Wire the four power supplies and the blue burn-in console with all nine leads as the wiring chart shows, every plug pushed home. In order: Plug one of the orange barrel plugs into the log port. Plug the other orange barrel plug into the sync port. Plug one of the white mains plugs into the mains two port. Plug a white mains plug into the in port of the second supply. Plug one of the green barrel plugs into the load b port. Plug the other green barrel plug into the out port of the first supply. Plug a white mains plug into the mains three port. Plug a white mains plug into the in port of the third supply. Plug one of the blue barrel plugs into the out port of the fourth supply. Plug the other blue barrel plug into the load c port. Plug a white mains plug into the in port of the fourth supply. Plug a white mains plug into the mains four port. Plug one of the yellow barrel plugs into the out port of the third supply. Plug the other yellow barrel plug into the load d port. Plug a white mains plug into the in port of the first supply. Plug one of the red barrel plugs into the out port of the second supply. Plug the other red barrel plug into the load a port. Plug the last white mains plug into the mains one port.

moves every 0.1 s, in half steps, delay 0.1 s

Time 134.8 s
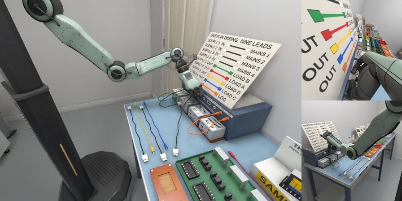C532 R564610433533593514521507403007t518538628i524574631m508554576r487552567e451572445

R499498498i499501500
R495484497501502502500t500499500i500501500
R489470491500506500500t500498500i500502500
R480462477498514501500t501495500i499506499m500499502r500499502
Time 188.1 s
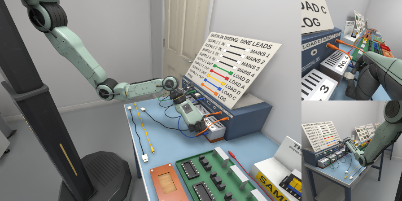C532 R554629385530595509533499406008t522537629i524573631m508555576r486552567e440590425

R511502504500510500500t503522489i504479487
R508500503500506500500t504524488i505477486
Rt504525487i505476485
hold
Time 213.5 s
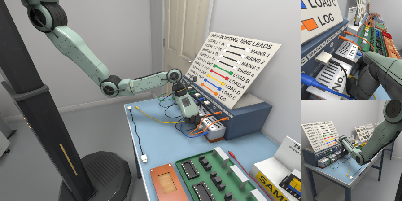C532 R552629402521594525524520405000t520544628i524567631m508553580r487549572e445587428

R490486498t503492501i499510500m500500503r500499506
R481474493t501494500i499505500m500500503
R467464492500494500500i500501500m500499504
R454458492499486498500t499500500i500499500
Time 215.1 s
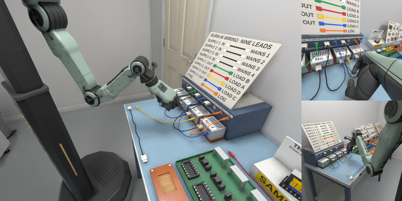C532 R518610410506595531586512449009t522536628i524577630m508552590r487548580e419600426

R454516529502464496500
R454518529502464496500
R454518529502462499500
R454518529502462499500
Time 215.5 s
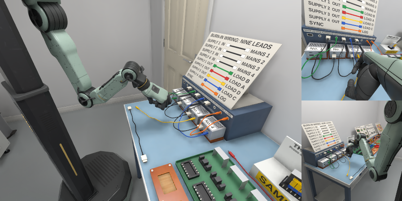C532 R507613417500595532597508476009t522536628i524577630m508552590r487548580e409603428

R454518529503462497500
R454518529503464497500
R455518531503464497500
R455518531503462497500
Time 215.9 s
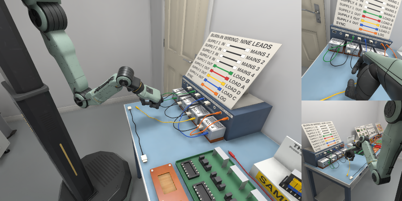C532 R496617424493594532600506505009t522536628i524577630m508552590r487548580e403604430

R458518531504462499500
R461520534504464499500
R463522534504464499500
R462522535504462499500
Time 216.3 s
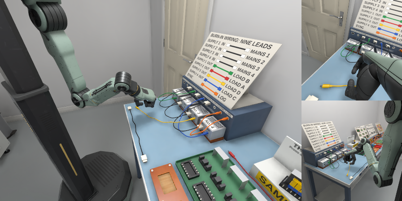C532 R486622431486594531594503533009t522536628i524577630m508552590r487548580e398605432

R462520533504464499500
R464520531504466499500
R471526528504470499500
R477532522503478500500
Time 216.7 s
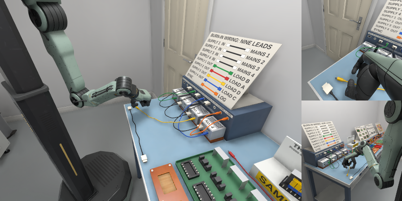C532 R478626438479594529582501558009t522536628i524577630m508552590r487548580e395605433

R486522512500488500500
R495508504500496500500
hold
hold
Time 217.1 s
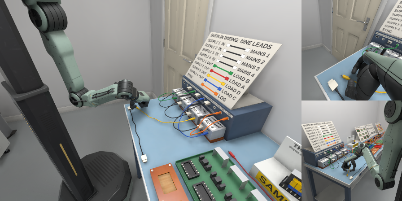C532 R475630441477593527577500564009t522536628i524577630m508552590r487548580e394606434

R498508510500498500500
R496520520
R494528521
R496530517
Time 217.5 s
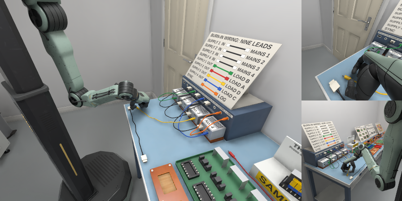C532 R475633443476593527576500565009t522536628i524577630m508552590r487548580e392606435

R498526510503500500500
R500520503
hold
R500502500499500498500
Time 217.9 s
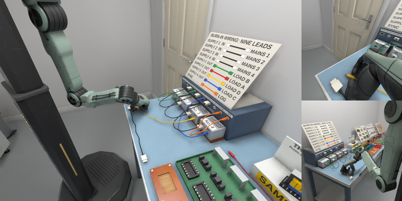C532 R474638445476593528576500565009t522536628i524577630m508552590r487548580e390606436

hold
hold
Rt500502500i500497500
Rt500504500i501495500
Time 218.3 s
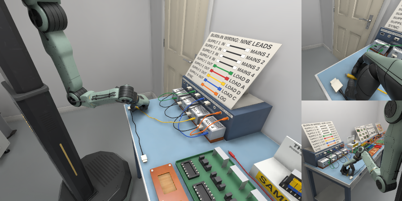C532 R474638445477593528576500565009t522536628i524576630m508552590r487548580e390606436

hold
Ri501495500
Ri500495500
Rt500501500i500495500
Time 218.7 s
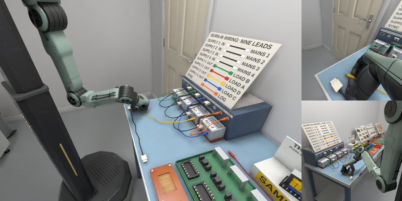C532 R474638445477593528576500565002t522540628i525570631m508552590r487548580e390606436

Rt500503500i500495500
Rt500502499i500497498
Rt501510495i502491494m500500497r500500497
Rt502517491i503485490m500499496r500500496
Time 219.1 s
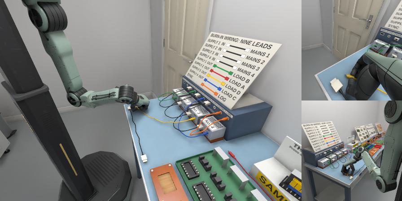C532 R474638445477593528576500565000t522541628i525567630m508552590r487548579e390606436

Rt503519490i504483489m500500496
Ri503483490m500500496r500500497
R502490499t502514493i502486492m500500496r500500497
R505472496500504500500t501509496i502490495m500500496r500500497
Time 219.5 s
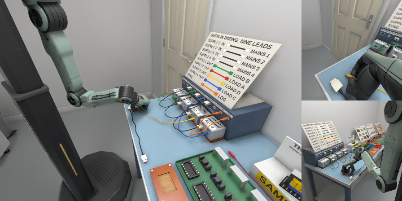C532 R474638445476593528576500565000t523543628i525566630m508552584r487548575e390606436

R513458491498512501500m500500496r500501497
R525452486498518501500m500500496r500501497
R536450480498526501500t501511495i502489494m500500496r500501497
R543450476498532501500t501510495m500501497r500501497
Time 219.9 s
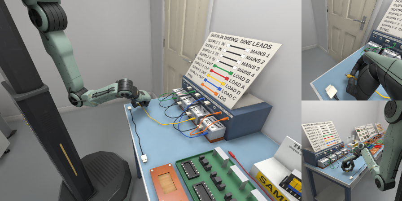C532 R479629443479593529582501557000t523543628i525566630m508552579r487549571e392606435

R544452475498536501500t501511495
R546450474498536501500t502513493i503487492m500502499r500501498
R547452472498536501500t502515492i503485491r500502499
R547454472498538501500t503518490i504483489
